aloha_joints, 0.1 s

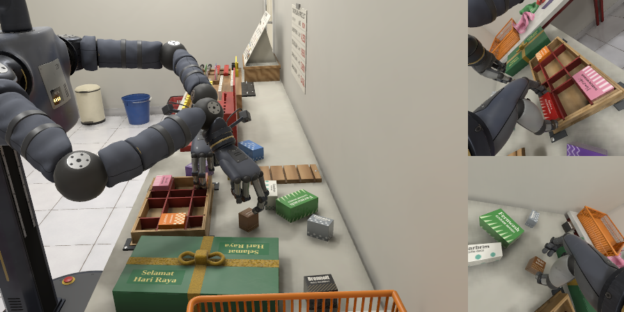R joints 59 35 -60 91 27 -100 85, 622 -249 66, 0 0 -100, 71 -70 0, 44, tips 15 19 124, 23 77 125, 6 78 125, -10 40 66, -21 39 59. L joints 84 18 -101 87 101 -43 -27, 498 -74 50, 0 1 -100, -2 100 1, 59, tips 15 -11 125, 23 -85 126, 7 -85 125, -10 -42 56, -22 -42 51. Torso joints 611. Base. Camera 629 -1097 535, -4 92 -38, 100 2 -4
[1.475, 0.308, -1.762, 1.515, 1.766, -0.754, -0.473, 0.62, 0.015, -0.011, 0.125, 0.023, -0.085, 0.126, 0.007, -0.085, 0.125, -0.010, -0.042, 0.056, -0.022, -0.042, 0.051, 1.029, 0.605, -1.053, 1.588, 0.470, -1.737, 1.490, 0.46, 0.015, 0.019, 0.124, 0.023, 0.077, 0.125, 0.006, 0.078, 0.125, -0.010, 0.040, 0.066, -0.021, 0.039, 0.059, 0.611, 0.000, 0.000, 0.000]

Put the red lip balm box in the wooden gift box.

[1.475, 0.308, -1.763, 1.515, 1.766, -0.753, -0.472, 0.46, 0.019, -0.058, 0.109, 0.021, -0.060, 0.122, 0.006, -0.060, 0.118, -0.010, -0.043, 0.056, -0.021, -0.042, 0.051, 1.029, 0.605, -1.053, 1.587, 0.470, -1.736, 1.490, 0.53, 0.015, 0.014, 0.124, 0.024, 0.080, 0.125, 0.006, 0.080, 0.125, -0.010, 0.040, 0.066, -0.021, 0.040, 0.059, 0.611, 0.000, 0.000, 0.000]
